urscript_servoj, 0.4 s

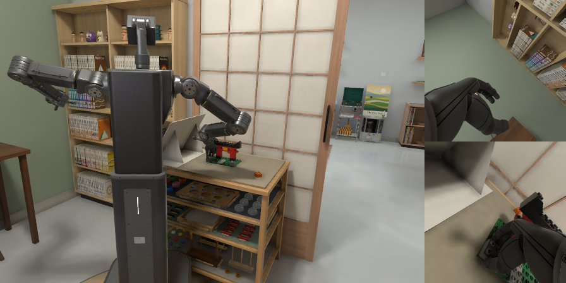R joints 7 59 -43 111 13 -66 82, 411 -325 40, -7 4 -100, 87 -48 -8, 26, tips 12 19 104, 20 58 105, 5 58 105, -9 35 47, -18 35 43. L joints 39 108 -69 117 -14 -54 123, 440 600 346, 54 45 -71, -54 -45 -71, 41, tips 13 -12 104, 20 -66 105, 5 -66 105, -8 -33 55, -18 -33 50. Torso joints 769. Base. Camera -1232 -242 578, 97 -6 -25, -5 -100 3
servoj([0.1189, 1.0219, -0.7473, 1.9350, 0.2330, -1.1553, 1.4300]) # right
rq_move(172) # right
set_thumb([0.012, 0.019, 0.104]) # right
set_index([0.020, 0.058, 0.105]) # right
set_middle([0.005, 0.058, 0.105]) # right
set_ring([-0.009, 0.035, 0.047]) # right
set_little([-0.018, 0.035, 0.043]) # right
servoj([0.6817, 1.8846, -1.2053, 2.0505, -0.2499, -0.9408, 2.1514]) # left
rq_move(125) # left
set_thumb([0.013, -0.012, 0.104]) # left
set_index([0.020, -0.066, 0.105]) # left
set_middle([0.005, -0.066, 0.105]) # left
set_ring([-0.008, -0.033, 0.055]) # left
set_little([-0.018, -0.033, 0.050]) # left
set_torso([0.769])
set_base([0.000, 0.000, 0.0000])

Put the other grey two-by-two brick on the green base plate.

servoj([0.1124, 1.0118, -0.7515, 1.9137, 0.2200, -1.1367, 1.4317]) # right
rq_move(220) # right
set_thumb([0.015, 0.042, 0.097]) # right
set_index([0.019, 0.048, 0.102]) # right
set_middle([0.005, 0.047, 0.101]) # right
set_ring([-0.009, 0.036, 0.046]) # right
servoj([0.6819, 1.8838, -1.2036, 2.0515, -0.2478, -0.9418, 2.1490]) # left
set_little([-0.017, -0.032, 0.050]) # left
set_base([0.000, 0.000, 0.0002])
